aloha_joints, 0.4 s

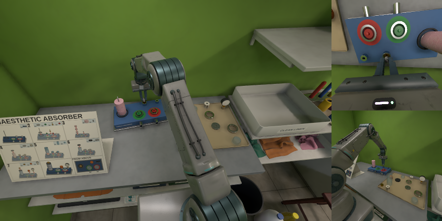R joints -15 53 1 66 0 61 10, 690 170 105, 0 1 -100, -9 100 1, 13. Torso joints 592. Base. Camera 2 139 723, 67 -10 -73, -15 -99 0
[-0.256, 0.922, 0.012, 1.146, -0.006, 1.069, 0.180, 0.11, 0.592, 0.000, 0.000, 0.000]

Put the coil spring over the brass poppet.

[-0.255, 0.935, 0.012, 1.151, -0.006, 1.051, 0.179, 0.08, 0.592, 0.000, 0.000, 0.000]
